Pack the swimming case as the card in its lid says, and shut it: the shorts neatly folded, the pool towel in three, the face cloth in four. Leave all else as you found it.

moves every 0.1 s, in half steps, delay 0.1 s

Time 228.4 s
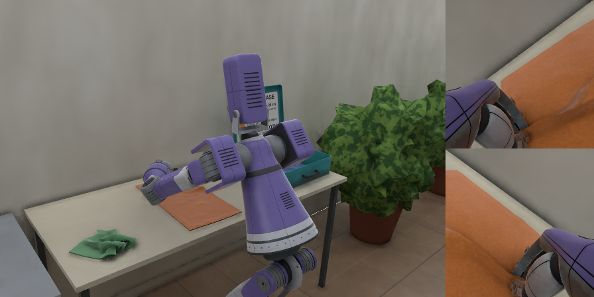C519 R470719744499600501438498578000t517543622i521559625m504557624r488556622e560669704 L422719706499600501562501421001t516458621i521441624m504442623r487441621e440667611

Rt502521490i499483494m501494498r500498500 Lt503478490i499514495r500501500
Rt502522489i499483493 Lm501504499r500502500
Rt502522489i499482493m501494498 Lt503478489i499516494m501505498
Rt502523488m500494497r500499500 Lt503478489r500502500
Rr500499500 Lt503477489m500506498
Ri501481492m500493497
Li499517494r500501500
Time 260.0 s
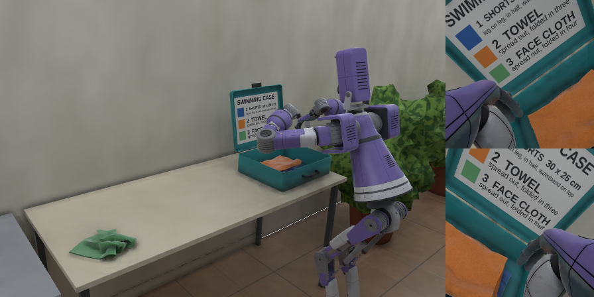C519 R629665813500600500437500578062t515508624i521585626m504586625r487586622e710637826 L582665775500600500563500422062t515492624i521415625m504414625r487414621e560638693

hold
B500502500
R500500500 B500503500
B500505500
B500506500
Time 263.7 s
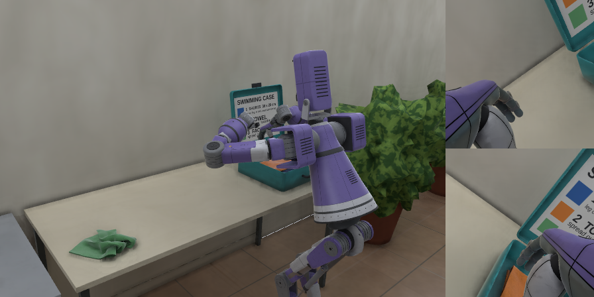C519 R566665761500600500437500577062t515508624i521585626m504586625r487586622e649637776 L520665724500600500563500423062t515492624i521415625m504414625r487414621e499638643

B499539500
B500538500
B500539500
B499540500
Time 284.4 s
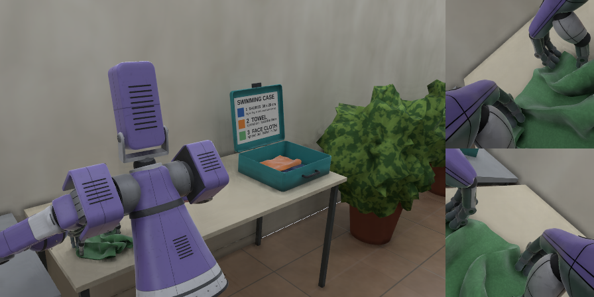C519 R393719613497600502420497560040t514520624i521574625m504574625r488575622e485673625 L370718584498600503538504407039t515480624i521426625m504426625r487425622e342660494

Lt501500501
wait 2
Rt501503500i500499500r500496500 Lt501496500i500502500m500500501r500505500
Rt502512498i500494499m500497499r500495500 Lt501489498i499506499m500503500r500506500
Rt502523495i500488498m500494499 Lt502481495i499511498m500505499r500506500
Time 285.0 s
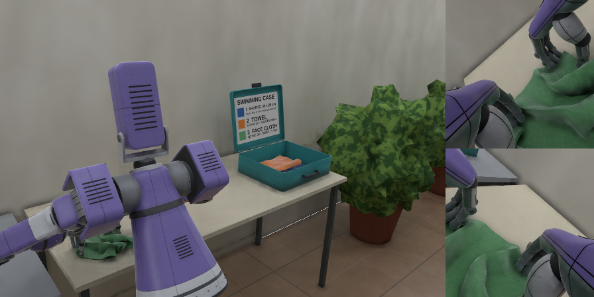C519 R393719613498600502420497560040t514520624i521574625m504574625r488574622e485673625 L370719584498600504538504408039t515480625i521426625m504427625r487426622e342661495

Rt503531490i499483496m500491498r500497500 Lt502474492i499515497m500509498r500504500
Rt502525491i499485496m500491498r500497500 Lr500503500
R500502500502500501500t501512496i500491498m500493499r500495500 Lt501489497i500507498m500506499r500504500
Rt501503500i500494499r500494500 Lt500499501i500503500m500503501r500505500
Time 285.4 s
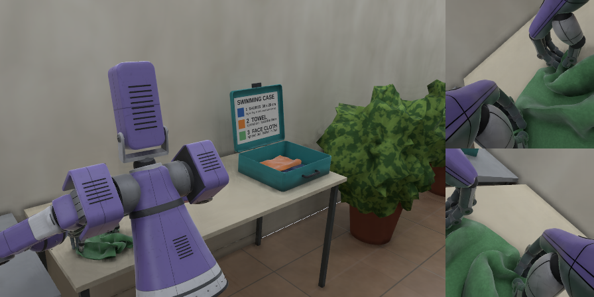C519 R393719613497600502420497560005t516544618i520561623m504566623r488569622e485673625 L370719584498600504538504407005t517457619i520440623m504434623r487433622e342661494

Rt500500501i500496500m500497501r500495500 L501504498501500498500t500502502i500502500
Rt499497502i500497500r500496500 Lt499505503i500501501r500504500
Rt499496502i500498500r500497500 L501504498500500500500t499505502m500500501r500503500
Rt499495502i500499500r500497500 Lt499505502i500499501r500501500
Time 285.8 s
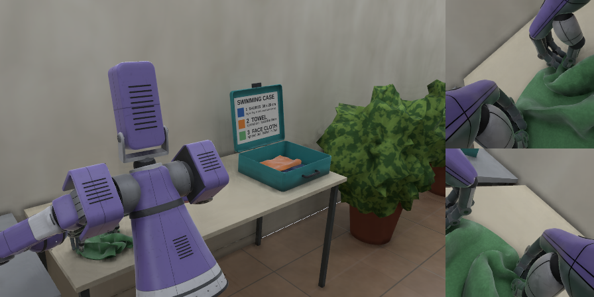C519 R392719614497600503420496560005t516542620i521561624m504564624r488562622e485673624 L370719584498600504538505408005t516459621i520440624m504437623r487438622e342661494

R502504501499500502500 Lt499507502i500497501m500499502r500498500
Rr500498500 L501504498t499508502i501496501r500497500
Rt500500501 L501504498500500500500t500505502i501498501r500499500
Rt500506498i500496499m501497500 Lt500500501m500498501r500503500
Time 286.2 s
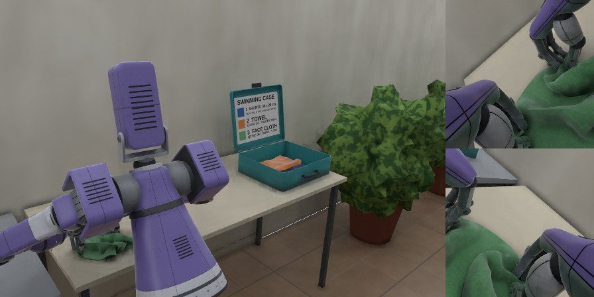C519 R393719614496600503420495560008t516539622i521560624m504563624r488559622e486673624 L370719584498600505538505408012t515465623i521439625m504437624r487437622e342661494

Rt501514495i500491498m501495499 Lt501492498i500504499m500499500r500504500
Rt502520491i500488496m501492498 Lt502482494i499510497m500503499r500504500
R501504498500500500500t502520491i499488496r500499500 Lt503475489i499515494m500506498
Rt502521490i499487495m500492498r500498500 Lt503478489i499513495m500507498
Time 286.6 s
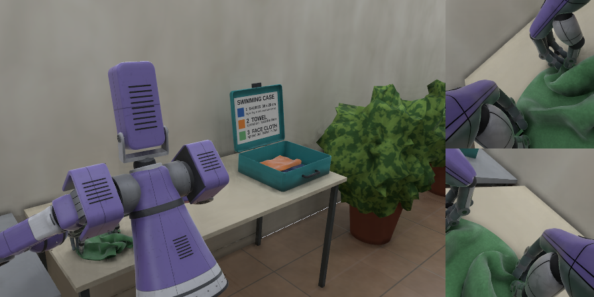C519 R393719614496600503420495560003t516541621i521558624m504561624r488559622e486673624 L370719584498600505538506408005t516459622i521442624m504438624r487441622e342661494

R500502500t502522490i499486495 Lt503481491i499513495r500501500
Rt502522489i500485494m500493497r500498500 L501502498500500500500t503486493m500505499
R500502500502500501500t502523489i500484494m500493497r500498500 Lr500501500
Rm500492497r500498500 Lt504486493i500513495m501506499r500502500
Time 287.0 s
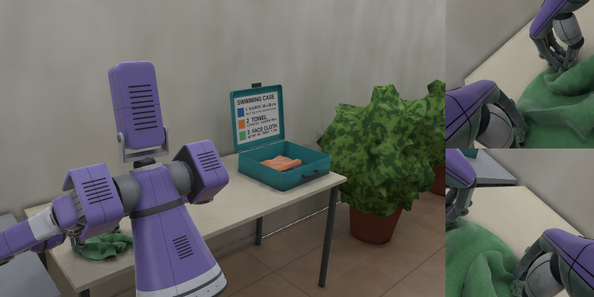C519 R393719613496600503420495560001t516542622i521558624m504558624r488557622e486673624 L370719584497600505538506408000t515449618i521444624m504441623r487442622e342661494

Rt502523489 Lr500502500
Rt502524488r500499500 L501504498501500498500i499514494m501507498r500502500
Ri498483493r500499500 Lt503485492i498514494r500502500
L500504500500500500500m500507498
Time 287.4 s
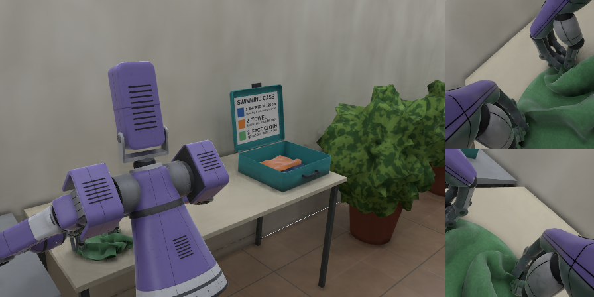C519 R393719613495600504420494560001t517542622i522558624m504558624r488555622e486674624 L370719584498600506538506408000t515449619i522445624m504442624r487444622e342661494

L500504500
Lt504484492
Rm501492497
Li498514494
Lm501507498r500501500
Rr500499500
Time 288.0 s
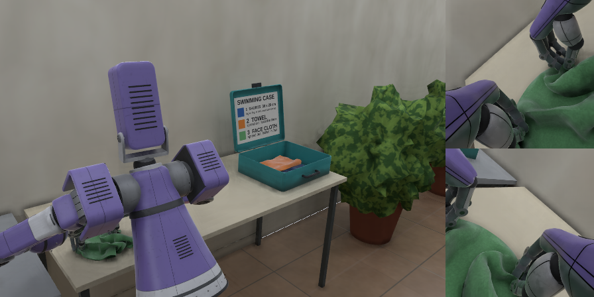C519 R393719613495600504420494560001t517542622i521558624m504557624r488554622e486674624 L370719584497600506538507408000t514449619i521445624m504442624r487446622e342661494

Lt504483491i500516493
hold
L501502498m500508497
R502494501 L501496498
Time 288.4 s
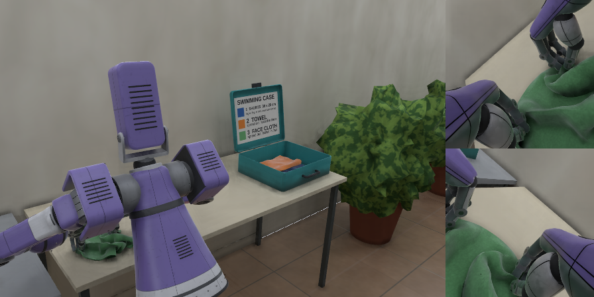C519 R393719613495600504420494560001t517542622i521558624m504557624r488553622e486674624 L370719584497600506538507408000t515449619i523447624m504442624r487447622e342661494

R502486501 L500488500r500501500
R501480503e499488511 L500482500
R504476505 L500476500t504483491
R514460503500494500500 L500460500500506500500
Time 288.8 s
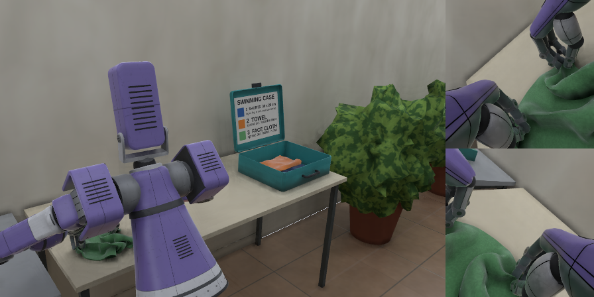C519 R393716614495600504420494560001t517542622i521558625m504557624r488553622e486672625 L370716584498600505538506408000t515449619i524447624m504443624r487447622e341660493

R521442502500488500500 L502442501500512500500e485464499
R526436502498486499500i499482493 L504436500500514500500m501508497e482460500
R528434503498486499500 L504434500498514499500
R529434504500486500500t502525488 L504434500498514499500
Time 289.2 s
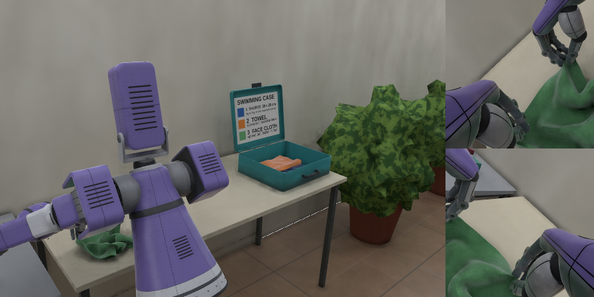C519 R398704614495600503415494553001t517542622i522558625m504557624r488553622e490667629 L371704584498600506530506405000t515449619i524447624m504443624r487448622e339654493

R528432503500486500500m500492497 L504434502500514500500
R528436503499486497500e524452519 L504436500500514500500
R528436503499486497500t502526487r500499500e525450517 L503434499498514499500
R528434503500486500500i498481492m500491496e528454515 L502434501498514499500
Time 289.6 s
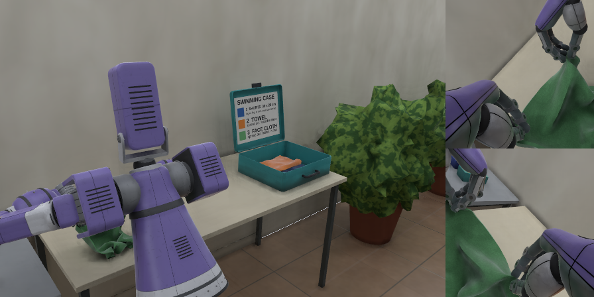C519 R404689615495600503410494544001t517542622i522558625m504557625r488553622e496658633 L372689584498600506520506402000t515449620i524447624m504443625r487448622e336647493

R528438503498486499500e528458512 L504436502500514500500
R528434503498486499500 L504434500500514500500
R524438501500488500500 L504440500498512499500
R515462501500492500500 L502464501
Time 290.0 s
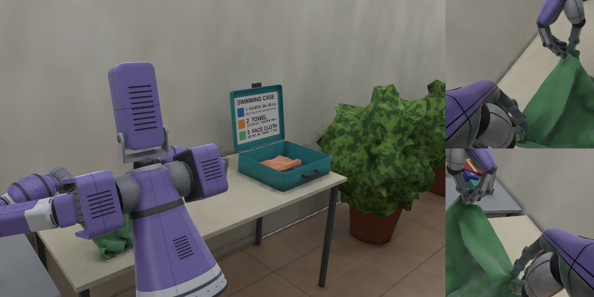C519 R410675615495600502406494534000t518542622i524558625m503556625r488552622e502648636 L372675584499600506510506401000t515449619i524447624m504443624r487448622e335640493

L502486501
L500498500500502500500
hold
hold
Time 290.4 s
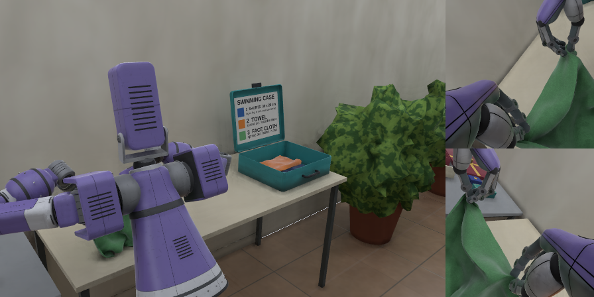C519 R411672615495600502405495532000t518542622i524558625m503556625r488552622e504645636 L373672584499600505507505400000t515449619i524447624m504443624r487448622e334638494

hold
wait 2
R507476499501496503500 L503476499504502500500
R512450499502492505500 L508450497507504499500
R514438498503490508500 L512438495509506500500i496514494r500501500
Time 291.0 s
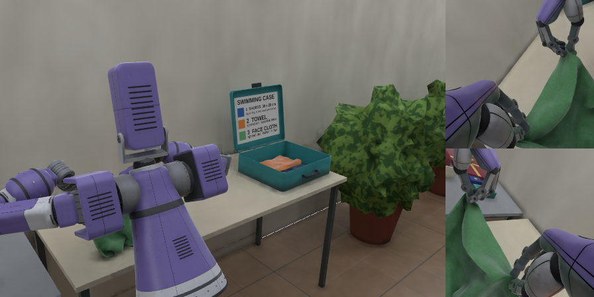C519 R412671615494600502405494531000t518542622i524558625m503556625r488552622e504645637 L373670584499600506506506400000t515449619i524447624m504443624r487448622e334637494

R513438497503490508500 L512440495509506500500e497470492
R513440497501490507500 L510440494509506500500
R513442497501490507500 L509442496507508499500i499517493m501508497
R514440498501492507500 L511440497507508499500t505482490
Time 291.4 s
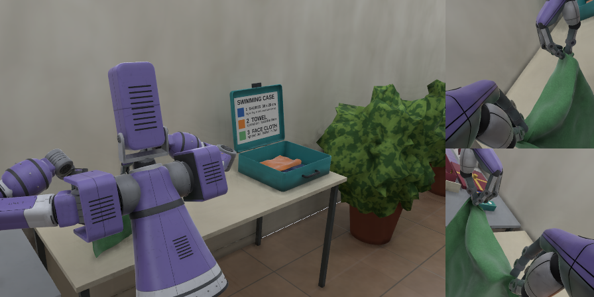C519 R414657615488599503404488524000t518542622i524558625m503556625r488552622e508639637 L375657583500599513502513401000t514449620i520445625m504443624r487448622e334631492

R513440497503492508500 L511440497507506499500
R513442497502490510500i496481492 L511440497509506500500m500509496
R513446497501490507500e520474497 L509444496509506500500
R507464499500494504500 L506466496
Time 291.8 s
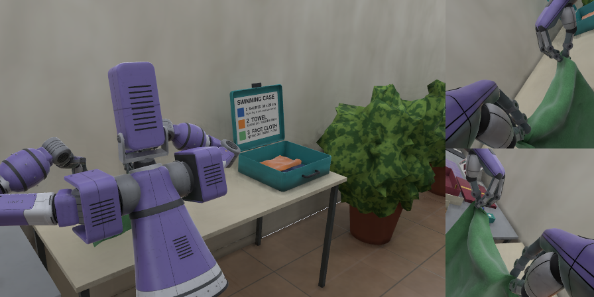C519 R417645614482598504403481517000t518542622i523559625m503556625r488552622e512634636 L377644582501598519497519402000t515449620i524448624m504443625r487448622e333627492

L501488498r500501500
hold
R500500500
hold
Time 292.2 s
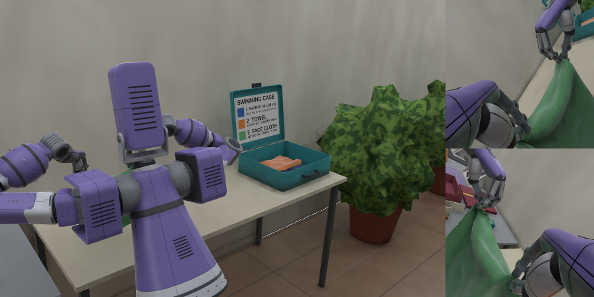C519 R418640614480598503403479515000t517542622i521559625m503556625r488552622e513631636 L378640582501598521496521402000t515449620i524449624m504444625r487449622e333626492

hold
hold
hold
hold
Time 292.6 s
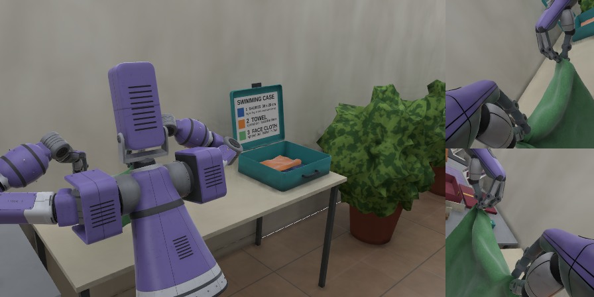C519 R418640614480598503403479515000t517542622i521559625m503556625r488552622e513631636 L378640582501598521496521402000t515449620i524449624m504444625r487449622e333626492

hold
hold
hold
hold
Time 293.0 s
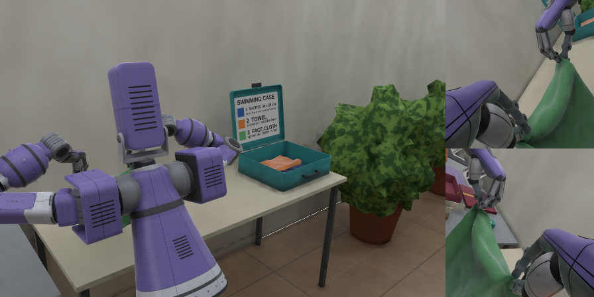C519 R418640614480598503403479515000t517542622i521559625m503556625r488552622e513631636 L378640582501598521496521402000t515449620i524449624m504444625r487449622e333626492

hold
hold
hold
hold
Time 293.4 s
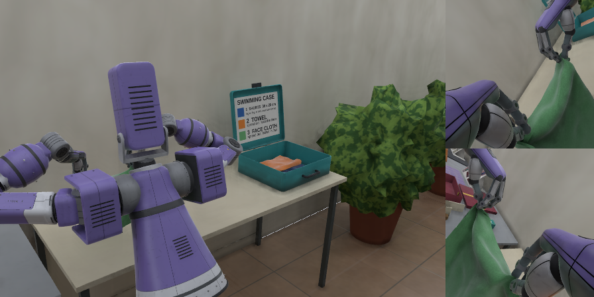C519 R418640614480598503403480515000t517542622i521559625m503556625r488552622e513631636 L378640582501598521496521402000t515449620i524449624m504444625r487449622e333626492

hold
hold
hold
hold
